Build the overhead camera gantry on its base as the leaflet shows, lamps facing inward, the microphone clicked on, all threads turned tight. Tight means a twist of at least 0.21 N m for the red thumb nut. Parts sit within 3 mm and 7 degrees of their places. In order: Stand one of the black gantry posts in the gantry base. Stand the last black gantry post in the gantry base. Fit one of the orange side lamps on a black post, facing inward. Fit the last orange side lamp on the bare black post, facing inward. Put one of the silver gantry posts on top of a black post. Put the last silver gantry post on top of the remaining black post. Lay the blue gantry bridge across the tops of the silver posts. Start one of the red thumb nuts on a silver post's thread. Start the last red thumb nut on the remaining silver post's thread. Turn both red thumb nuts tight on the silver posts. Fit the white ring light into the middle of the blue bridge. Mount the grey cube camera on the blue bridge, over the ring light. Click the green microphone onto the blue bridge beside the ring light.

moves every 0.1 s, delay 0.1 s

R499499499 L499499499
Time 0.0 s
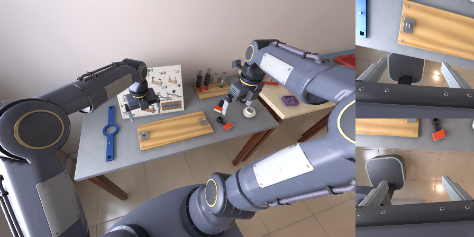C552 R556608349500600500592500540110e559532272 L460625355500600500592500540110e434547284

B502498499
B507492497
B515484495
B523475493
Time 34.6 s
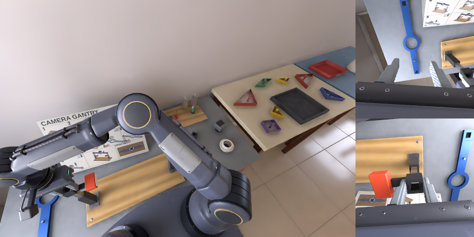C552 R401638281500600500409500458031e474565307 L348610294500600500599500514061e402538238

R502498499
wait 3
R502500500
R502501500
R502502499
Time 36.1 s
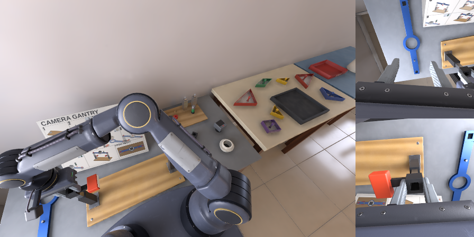C552 R402642280500600499409500458031e473566308 L348610294500600500599500514061e402538238

R502505500
R502505500
R501505499
R501505499
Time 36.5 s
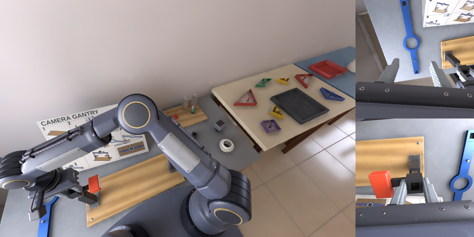C552 R402644281500600499409500458031e473567309 L348610294500600500599500514061e402538238

R501504500
R502504500
R502504500
R501504499
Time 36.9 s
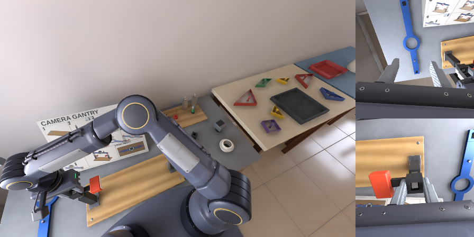C552 R402647281500600499409500458031e472567309 L348610294500600500599500514061e402538238

R501505499
R501505499
R501504500
R502504500
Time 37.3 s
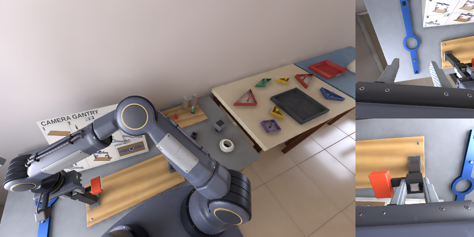C552 R402649280500600500409500458031e472568309 L348610294500600500599500514061e402538238

R502505500
R501505499
R501505499
R501504500
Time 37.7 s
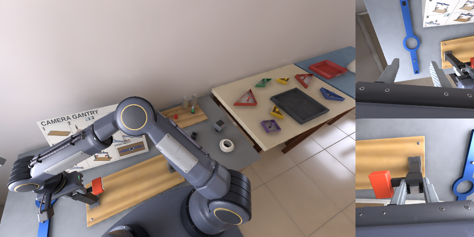C552 R402651280500600499409500458031e471569309 L348610294500600500599500514061e402538238

R502504500
R502503500
R501502500
hold
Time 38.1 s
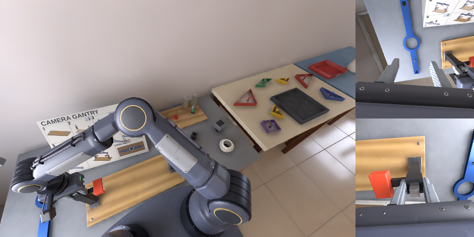C552 R402653280500600499409500458031e471570309 L348610294500600500599500514061e402538238

hold
R502500500500500500514
hold
hold
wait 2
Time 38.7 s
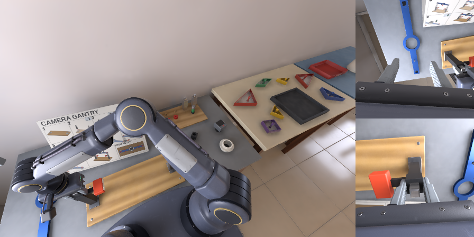C552 R402653281500600499409500458037e471570309 L348610294500600500599500514061e402538239

R501500499
R501498499
R501493499
R502485500
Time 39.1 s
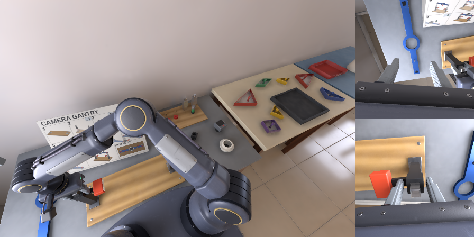C552 R402653281501600499409500458045e471570309 L348610294500600500599500514061e402538238

R506473503e509490504
R513465508500500500513e516485508
R527468518
R539476527
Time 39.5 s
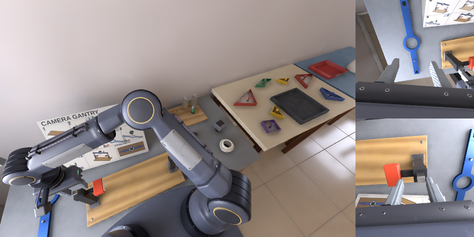C552 R406642283500600499409500458045e475566311 L348611294500600500599500514061e402538238

R547485533
R549493534500500500500
R550499535
R549502534
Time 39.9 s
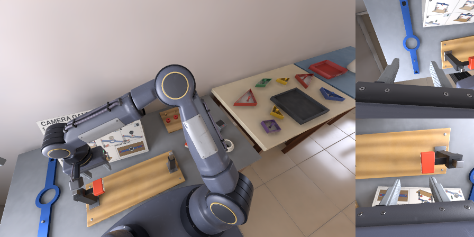C552 R426636298500600500409500458058e495556321 L348611294500600500599500514061e402538238

R550505534
R550507535
R549510535e547497511
R549512535
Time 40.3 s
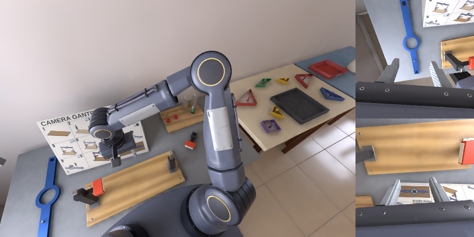C552 R447639313500600499409500458058e516551327 L348611294500600500599500514061e402538238

R548513533
R548514532
R549517534501503500500
R547518533501507500500
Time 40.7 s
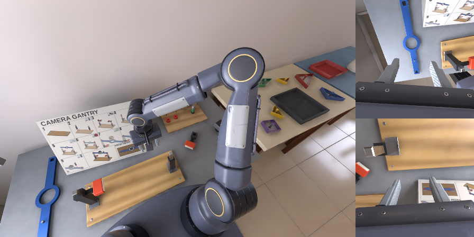C552 R468645328500600499409500458058e535550328 L348610294500600500599500514061e402538238

R546519532500515500500
R546520533500522500500
R546521533500525499500
R547523532500526499500
